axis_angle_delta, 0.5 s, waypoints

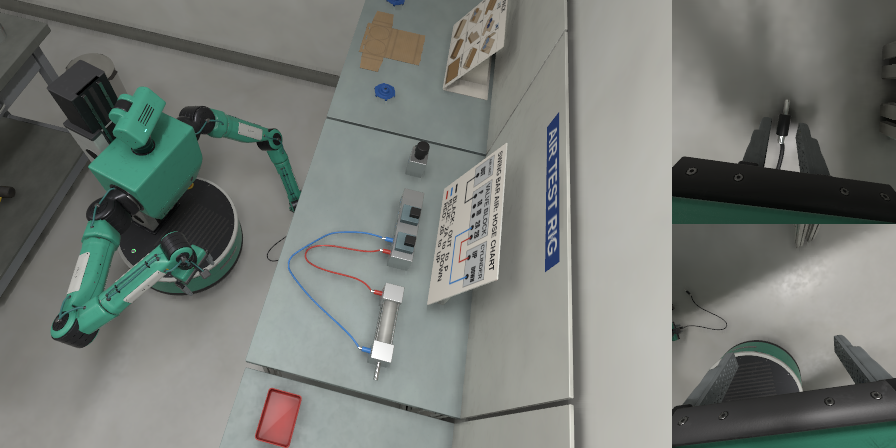R 461 -277 805, 14 1 -99, 1 -100 -1, 110. L 435 451 35, 0 21 -98, 100 -2 0, 29. Base. Camera 1002 -561 2177, -16 44 -89, 88 46 7

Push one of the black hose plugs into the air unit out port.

right position: 0.0 0.0 0.1; rotation: -0.46 -0.88 0.13 0.2
left position: 0.0 0.1 -2.5; rotation: -0.71 0.64 -0.29 0.2
base: 0.0 0.0 0.0
